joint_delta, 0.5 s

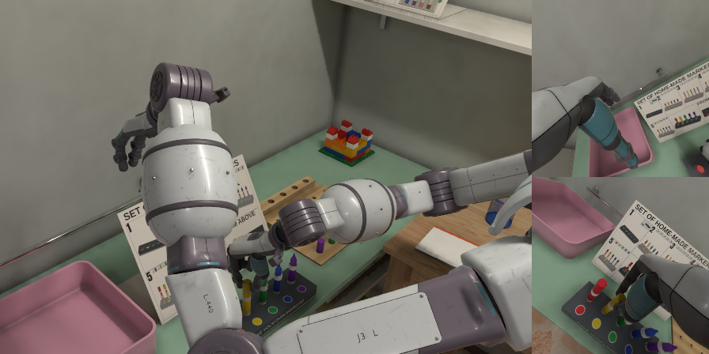R joints 60 15 -72 101 16 -86 67, 630 155 137, 0 1 -100, 99 12 0, 5, tips 19 38 153, 26 72 155, 9 56 78. L joints 67 44 -28 104 47 -96 29, 752 316 464, 0 0 -100, -100 0 0, 119, tips 22 14 152, 30 -130 154, 6 -130 154. Torso joints 540. Base. Camera 22 889 1050, 52 -67 -54, -77 -64 6

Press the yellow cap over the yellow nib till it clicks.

R502500503503503494497495t505522494i502479492m500500501 B500500500
